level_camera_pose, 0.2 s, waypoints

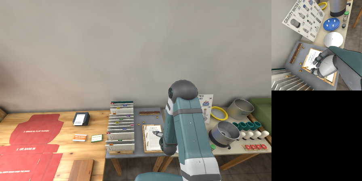R 145 832 412, -59 48 64, 74 64 20, 13, tips 15 33 124, 22 61 125, 4 61 125. Base. Camera 1028, 0 70 72, 100 0 0
R536708353441548564574564520013t500500500i500500500m500500500 B500500500

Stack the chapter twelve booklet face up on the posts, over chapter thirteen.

R530703358436558550576552538014t500501500
